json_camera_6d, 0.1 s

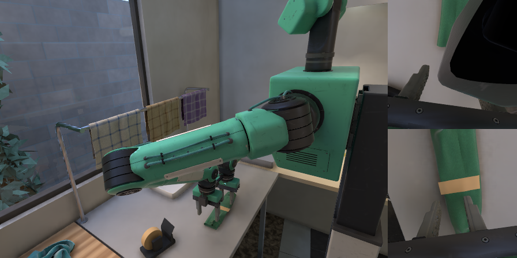R 156 338 1025, 6 94 34, -87 -12 49, 35. L 59 354 890, 6 94 35, 86 13 -49, 71. Base. Camera 730, -5 -94 -34
{"right": {"position": [0.156, 0.338, 1.025], "rotation": [-0.497, 0.320, -0.806, -0.866, -0.123, 0.485], "gripper": 0.035}, "left": {"position": [0.059, 0.354, 0.890], "rotation": [0.506, -0.328, 0.798, 0.861, 0.128, -0.493], "gripper": 0.071}, "base": [0.000, 0.000, 0.000]}

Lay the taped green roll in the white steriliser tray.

{"right": {"position": [0.163, 0.321, 1.042], "rotation": [-0.497, 0.324, -0.805, -0.865, -0.119, 0.487], "gripper": 0.043}, "left": {"position": [0.059, 0.354, 0.890], "rotation": [0.506, -0.327, 0.798, 0.860, 0.128, -0.493], "gripper": 0.071}, "base": [0.000, 0.000, 0.000]}
